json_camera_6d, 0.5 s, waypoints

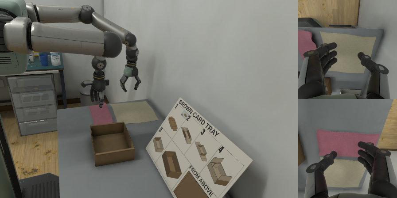R -288 16 1188, -13 87 48, -51 -47 72, 54, tips 0 -37 145, 23 35 147, 0 35 146, -23 35 147. L -120 -71 1329, -9 89 45, 94 -7 33, 54, tips 0 37 145, 23 -35 146, 0 -35 147, -23 -35 146. Base. Camera 670, 8 -89 -45
{"right": {"position": [-0.288, 0.016, 1.188], "rotation": [-0.852, 0.151, -0.501, -0.507, -0.472, 0.721], "gripper": 0.054, "thumb": [0.000, -0.037, 0.145], "index": [0.023, 0.035, 0.147], "middle": [0.000, 0.035, 0.146], "ring": [-0.023, 0.035, 0.147]}, "left": {"position": [-0.120, -0.071, 1.329], "rotation": [-0.328, -0.451, 0.830, 0.940, -0.069, 0.334], "gripper": 0.054, "thumb": [0.000, 0.037, 0.145], "index": [0.023, -0.035, 0.146], "middle": [0.000, -0.035, 0.147], "ring": [-0.023, -0.035, 0.146]}, "base": [0.000, 0.000, 0.000]}

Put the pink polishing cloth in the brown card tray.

{"right": {"position": [-0.301, 0.011, 1.192], "rotation": [-0.928, 0.097, -0.360, -0.362, -0.467, 0.807], "gripper": 0.055, "thumb": [0.000, -0.037, 0.145], "index": [0.023, 0.035, 0.147], "middle": [0.000, 0.035, 0.146], "ring": [-0.023, 0.035, 0.147]}, "left": {"position": [-0.119, -0.072, 1.328], "rotation": [-0.328, -0.451, 0.830, 0.940, -0.070, 0.334], "gripper": 0.055, "thumb": [0.000, 0.037, 0.145], "index": [0.023, -0.035, 0.146], "middle": [0.000, -0.035, 0.147], "ring": [-0.023, -0.035, 0.146]}, "base": [0.000, 0.000, 0.000]}
